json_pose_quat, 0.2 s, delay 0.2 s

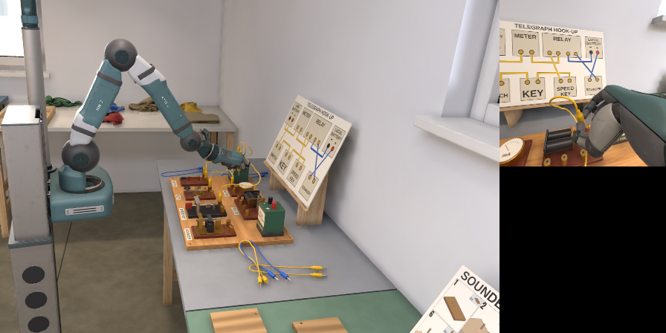R 610 -4 191, 52 41 -75, 74 -65 15, 1, tips 18 35 107, 19 57 108, 7 45 63. Base. Camera 0 -1443 755, 39 86 -33, 92 -39 7
{"arm": {"position": [0.610, -0.004, 0.191], "rotation": [0.078, -0.840, -0.410, -0.347], "gripper": 0.001, "thumb": [0.018, 0.035, 0.107], "index": [0.019, 0.057, 0.108], "middle": [0.007, 0.045, 0.063]}, "base": [0.000, 0.000, 0.000]}

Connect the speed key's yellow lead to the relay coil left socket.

{"arm": {"position": [0.644, 0.055, 0.116], "rotation": [0.145, -0.826, -0.381, -0.390], "gripper": 0.000, "thumb": [0.021, 0.058, 0.091], "index": [0.023, 0.037, 0.094], "middle": [0.007, 0.044, 0.063]}}
